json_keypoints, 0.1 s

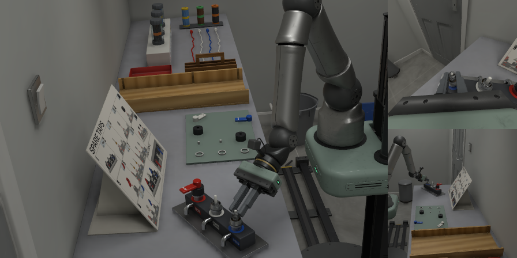R 410 423 904, 61 61 -50, 71 -71 0, 16. Base. Camera 488 1516 1710, 1 -89 -46, -100 3 -8
{"arm": {"points": [336.6, 349.8, 964.9, 397.3, 435.6, 904.3, 422.8, 409.9, 904.3]}, "base": [0.0, 0.0, 0.000]}

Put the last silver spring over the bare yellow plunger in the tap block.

{"arm": {"points": [336.4, 349.7, 958.4, 399.6, 433.0, 897.8, 420.2, 412.3, 897.8]}, "base": [0.0, 0.1, 0.000]}
